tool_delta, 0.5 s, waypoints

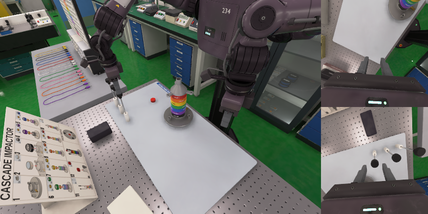R -227 412 559, 0 100 0, -40 0 92, 46. L 185 388 328, 0 100 0, 52 0 85, 35. Base. Camera 652, -5 70 71, 100 7 0

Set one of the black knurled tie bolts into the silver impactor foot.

R499500529501500500500 L500500500 B500500500
